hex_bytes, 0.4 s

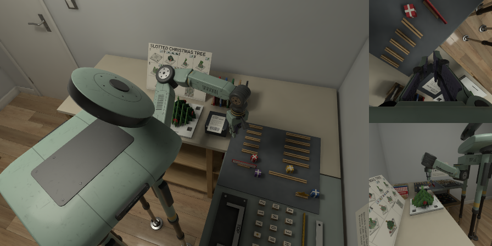R 165 948 703, -1 100 0, -93 0 -37, 12. Base. Camera 1097, -7 77 63, 100 9 0

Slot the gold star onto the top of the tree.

C7163D88D7EC7FA60BE65800800800
